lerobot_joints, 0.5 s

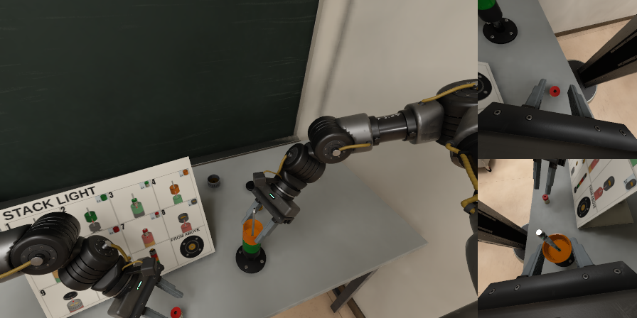R joints 96 47 -114 119 -38 17 58, 418 -149 152, -17 62 -77, 96 26 0, 49. L joints 67 36 -89 120 -57 3 48, 331 72 73, -32 -56 -77, -87 50 0, 43. Torso joints 754. Base. Head -17 41. Camera 131 -25 658, 72 -22 -66, -29 -96 0
{"right_j1.pos": 96.2, "right_j2.pos": 47.0, "right_j3.pos": -114.2, "right_j4.pos": 119.1, "right_j5.pos": -37.7, "right_j6.pos": 16.8, "right_j7.pos": 58.3, "right_grip.pos": 45, "left_j1.pos": 67.0, "left_j2.pos": 36.2, "left_j3.pos": -89.4, "left_j4.pos": 120.4, "left_j5.pos": -56.8, "left_j6.pos": 3.1, "left_j7.pos": 48.3, "left_grip.pos": 40, "t1.pos": 754.2, "forward.pos": 0.0, "left.pos": 0.0, "turn_left.pos": 0.0, "pan.pos": -17.0, "tilt.pos": 41.1}

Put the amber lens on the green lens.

{"right_j1.pos": 93.5, "right_j2.pos": 50.5, "right_j3.pos": -112.7, "right_j4.pos": 124.7, "right_j5.pos": -35.0, "right_j6.pos": 5.3, "right_j7.pos": 68.8, "right_grip.pos": 39, "left_j1.pos": 66.9, "left_j2.pos": 36.3, "left_j3.pos": -89.4, "left_j4.pos": 120.4, "left_j5.pos": -56.8, "left_j6.pos": 3.2, "left_j7.pos": 48.2, "left_grip.pos": 40, "t1.pos": 754.2, "forward.pos": 0.0, "left.pos": 0.0, "turn_left.pos": 0.0, "pan.pos": -16.9, "tilt.pos": 41.0}
